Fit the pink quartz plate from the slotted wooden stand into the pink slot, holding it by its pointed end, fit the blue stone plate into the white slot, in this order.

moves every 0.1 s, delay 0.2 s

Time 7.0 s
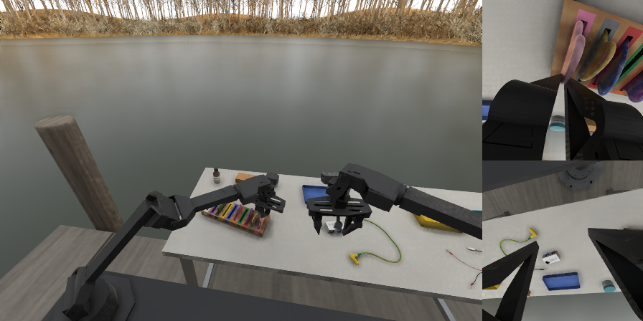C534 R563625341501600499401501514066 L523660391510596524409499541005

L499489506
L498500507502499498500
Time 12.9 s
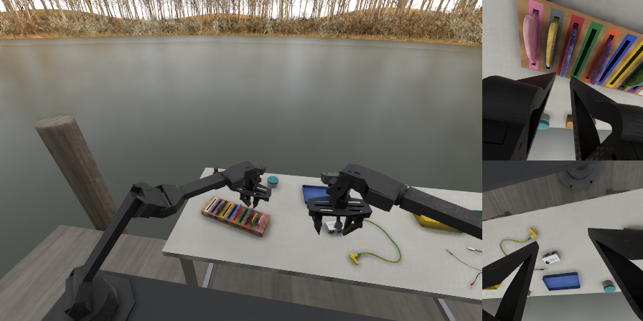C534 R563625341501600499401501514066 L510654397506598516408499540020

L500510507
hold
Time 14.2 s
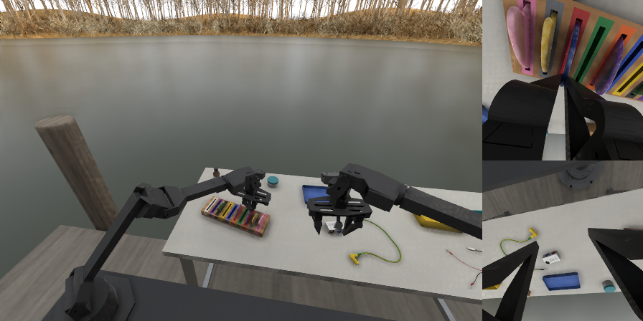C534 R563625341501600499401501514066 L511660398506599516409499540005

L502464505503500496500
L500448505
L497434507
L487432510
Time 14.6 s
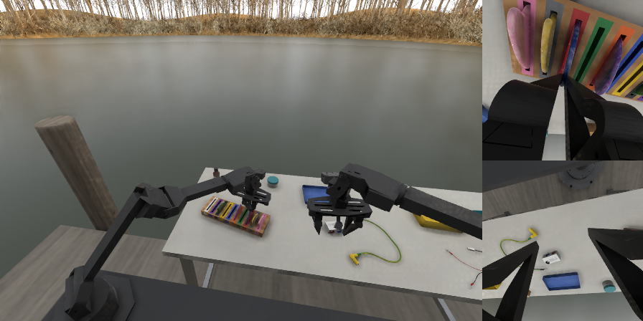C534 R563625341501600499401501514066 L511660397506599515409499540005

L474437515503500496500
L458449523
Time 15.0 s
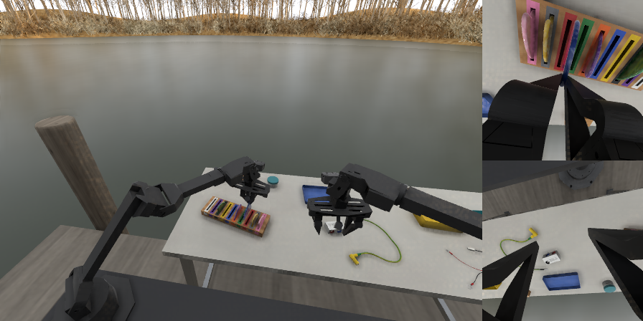C534 R563625341501600499401501514066 L508648398506599515409499541005

L433479534
L435482532
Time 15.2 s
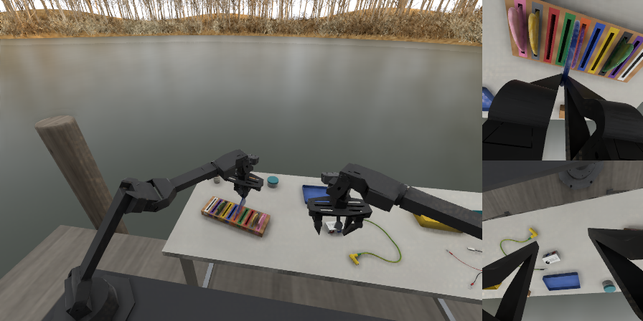C534 R563625341501600499401501514066 L501645402506599515409499542005

L439485529
L448493525
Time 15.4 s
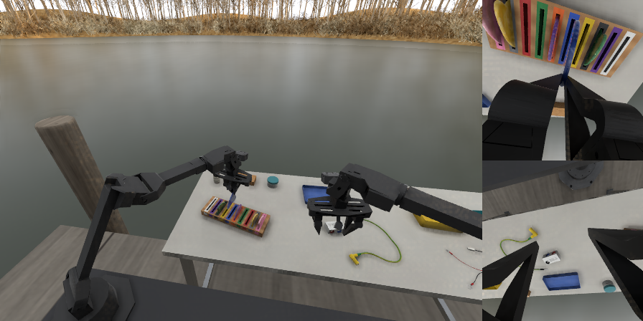C534 R563625341501600499401501514066 L490644407506599515409499541005

L459503521503500498500
L475513514
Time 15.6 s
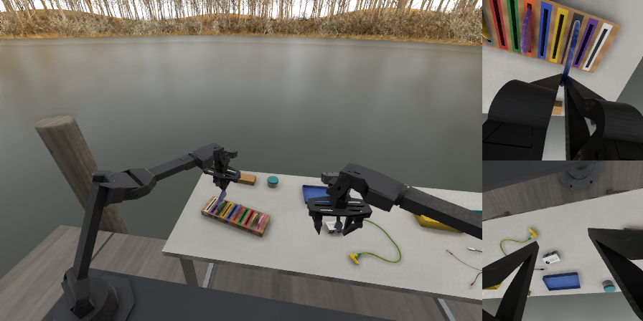C534 R563625341501600499401501514066 L480644412506599515409500541005

L489517507502500499500
L498512503
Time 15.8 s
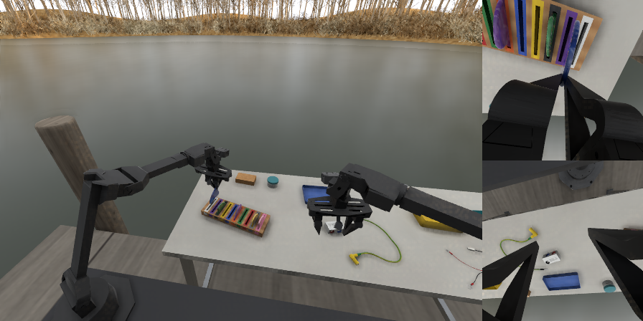C534 R563625341501600499401501514066 L472647416506599515409500541005

L500506502501501499500
hold
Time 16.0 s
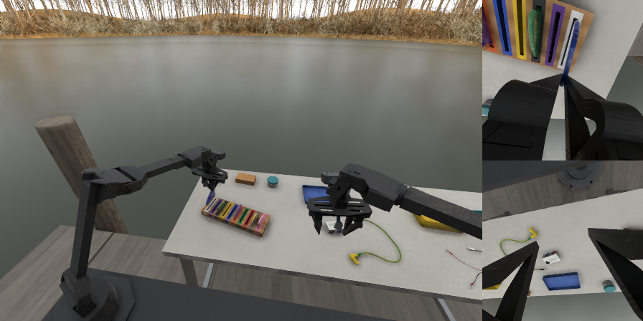C534 R563625341501600499401501514066 L469651417506599516408499540005

hold
hold
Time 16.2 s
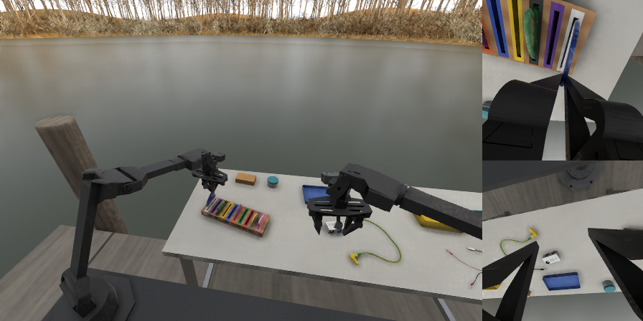C534 R563625341501600499401501514066 L469653417506599516409500540005

hold
hold
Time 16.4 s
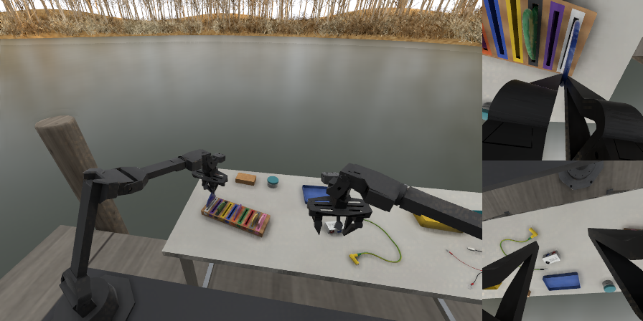C534 R563625341501600499401501514066 L470654417506599515409500541005

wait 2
L500499502
L500502502501501499500
L500505502
L500507503
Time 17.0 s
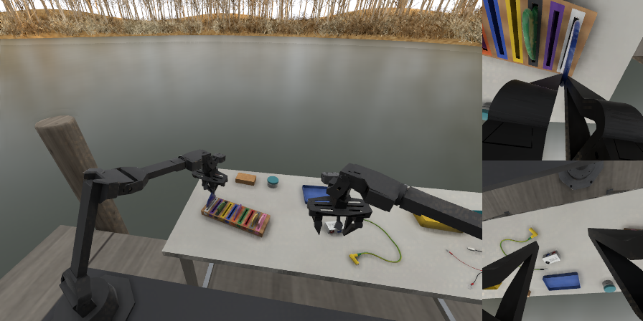C534 R563625341501600499401501514066 L470654417507599515409500541005

L500510503501500499500
L499511504501499499500
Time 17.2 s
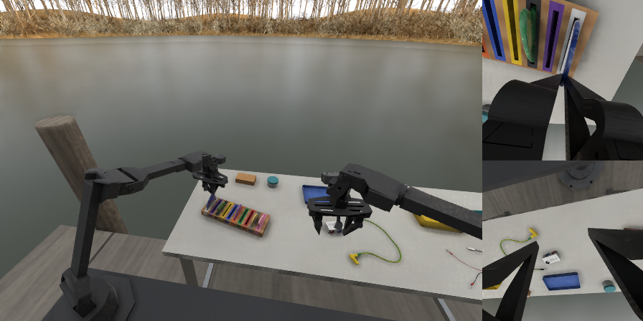C534 R563625341501600499401501514066 L470656417507599515409500542005

L499508504
hold
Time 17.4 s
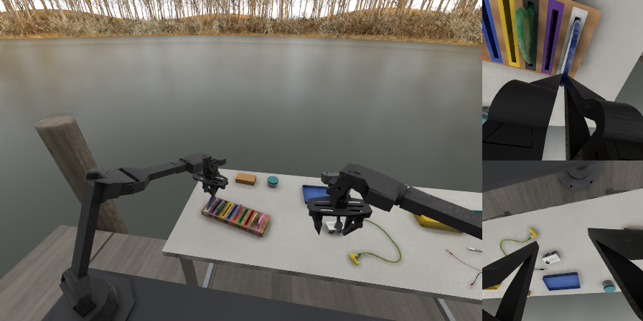C534 R563625341501600499401501514066 L470658417507599515409500542005

hold
hold
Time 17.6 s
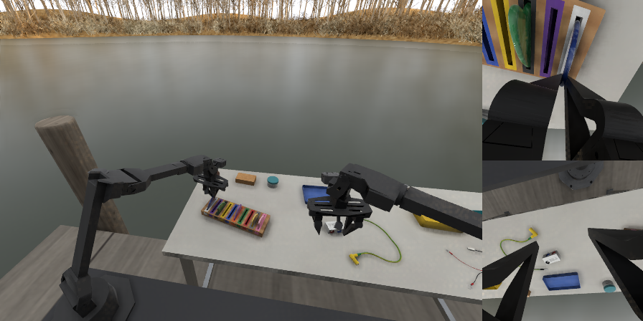C534 R563625341501600499401501514066 L470660417507599515409500542005

L499496503501499499511
hold
hold
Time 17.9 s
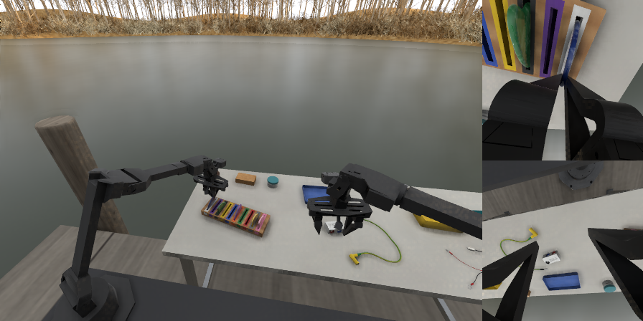C534 R563625341501600499401501514066 L470660417507599515409500542005

hold
hold
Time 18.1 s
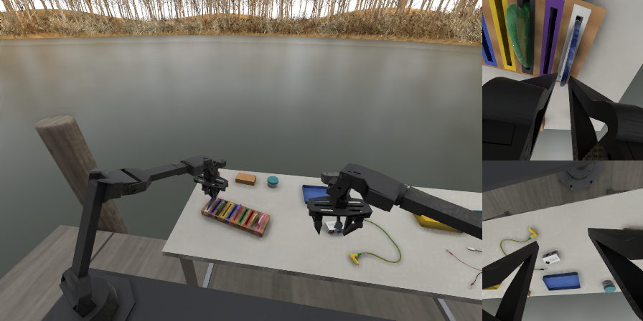C534 R563625341501600499401501514066 L470661417507599515409500542016

hold
L502480504503499498500
L505466504504500497500
L504451502
L503437499505501496500
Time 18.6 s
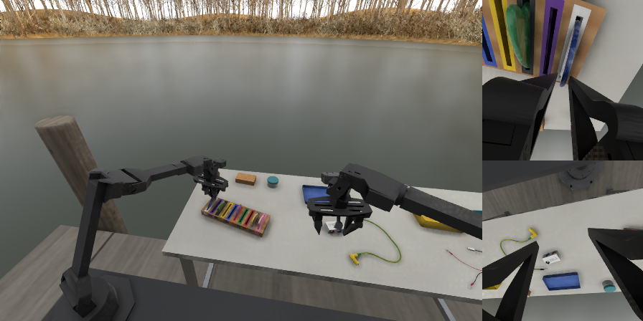C534 R563625341501600499401501514066 L470661417506599515409500542016

L501426495
L500422492505501496540
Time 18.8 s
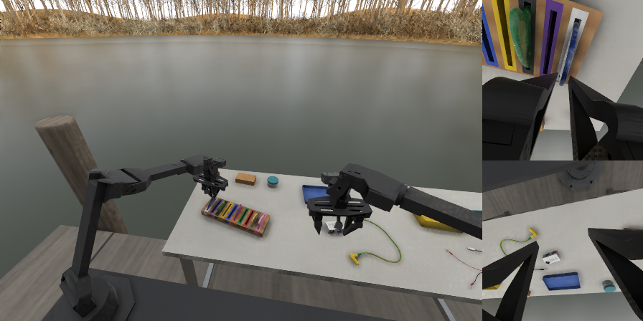C534 R563625341501600499401501514066 L470659417506599514409499541016

L499426491505501496540
L500434492505501497540
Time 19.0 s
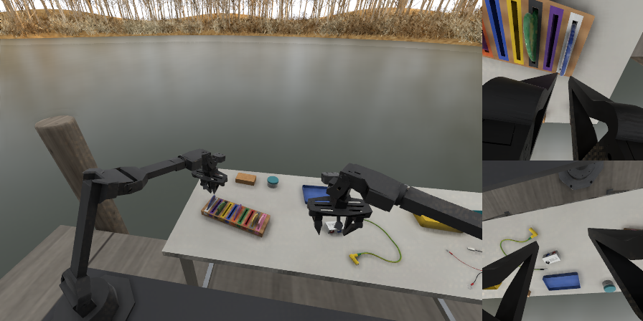C534 R563625341501600499401501514066 L469651416506599514409500541016

L501447494504502497517
L502459497
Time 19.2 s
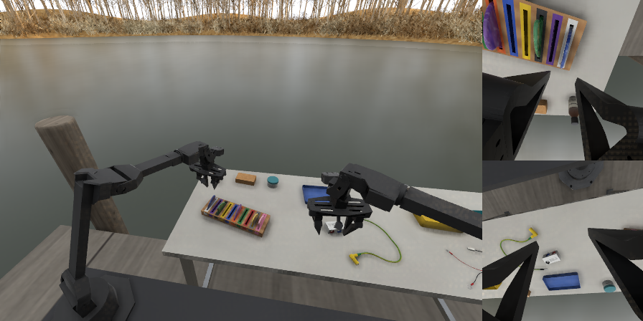C534 R563625341501600499401501514066 L468642415506599515409500541050

L503468499
hold
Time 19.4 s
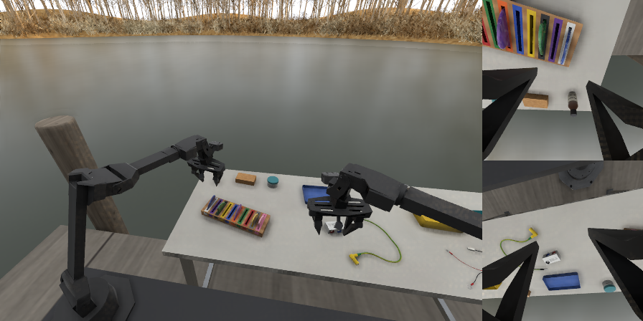C534 R563625341501600499401501514066 L468636414506599515409500541066

L503476500505501496500
hold
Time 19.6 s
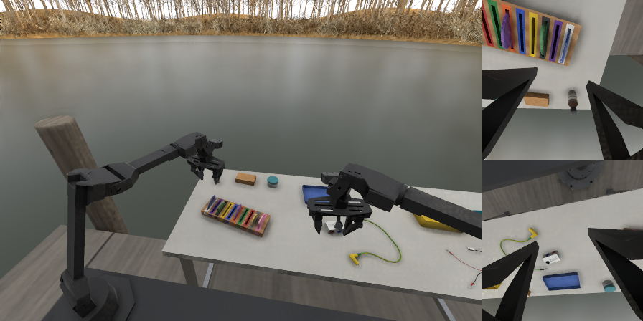C534 R563625341501600499401501514066 L467634413506599514409500542066

hold
L503480500
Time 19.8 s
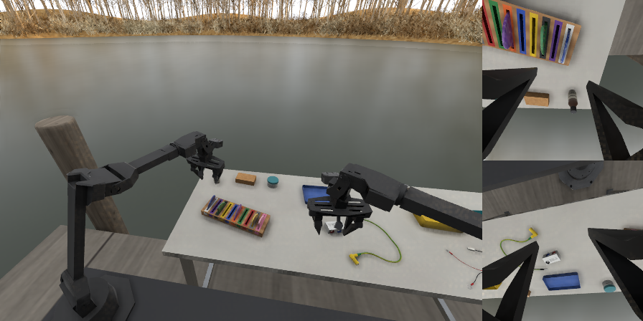C534 R563625341501600499401501514066 L467634413506599514409500542066

hold
hold
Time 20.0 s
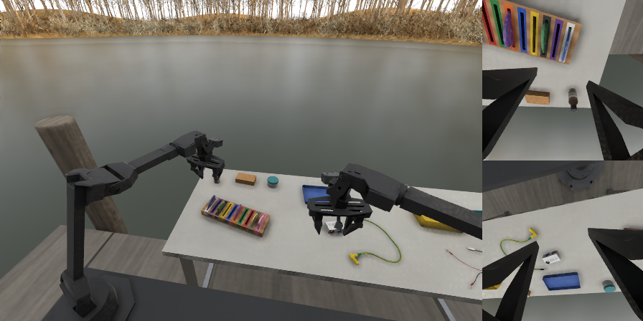C534 R563625341501600499401501514066 L468633413507599515409500542066

hold
hold
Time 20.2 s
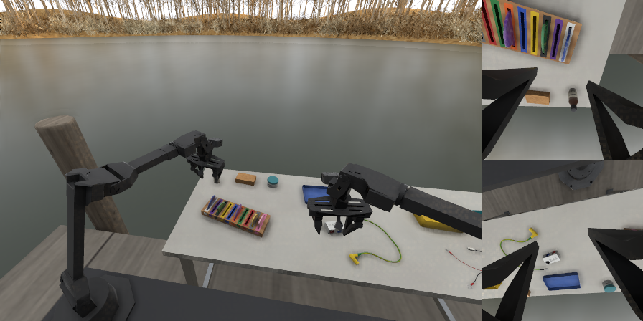C534 R563625341501600499401501514066 L468633413507599515409500542066

hold
hold
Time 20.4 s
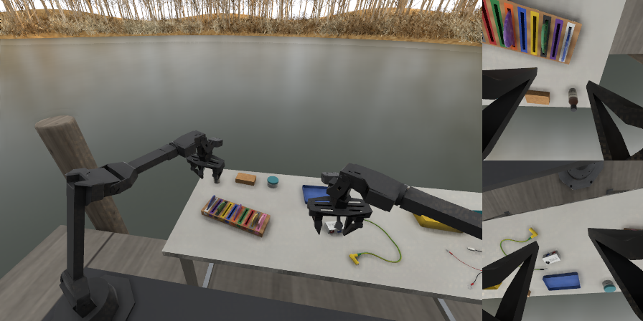C534 R563625341501600499401501514066 L468633413507599515409500542066

hold
hold
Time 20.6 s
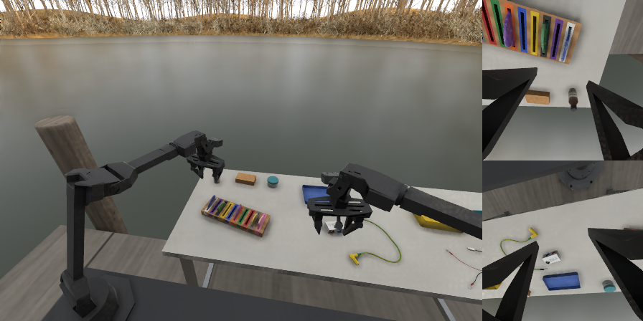C534 R563625341501600499401501514066 L468633413507599515409500542066

hold
hold
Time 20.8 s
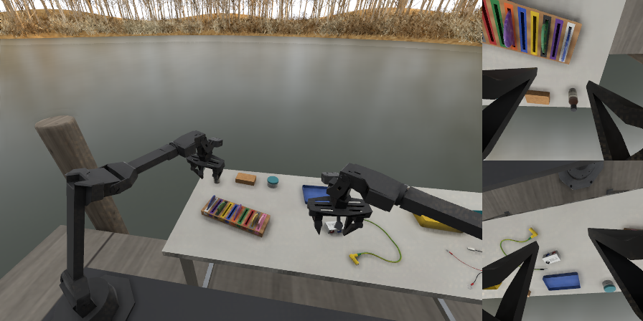C534 R563625341501600499401501514066 L468633413507599515409500542066

done
